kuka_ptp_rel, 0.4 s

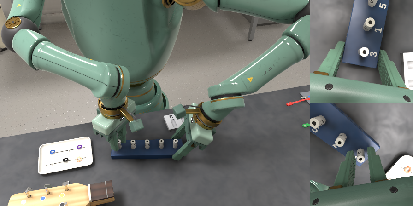R joints 87 -18 -91 65 -138 106 152, 431 169 42, 0 0 -100, 98 -21 0, 21. L joints 44 91 -64 127 103 -46 -28, 368 313 20, 19 -46 -87, -92 -39 0, 54. Torso joints 244. Camera 864 448 663, -68 -27 -69, -37 93 0

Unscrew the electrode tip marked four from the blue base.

R: PTP_REL {A1 -0.08, A2 -0.09, A3 0.02, A4 -0.05, A5 -0.25, A6 0.16, A7 1.39}
L: GRIP(44.0)
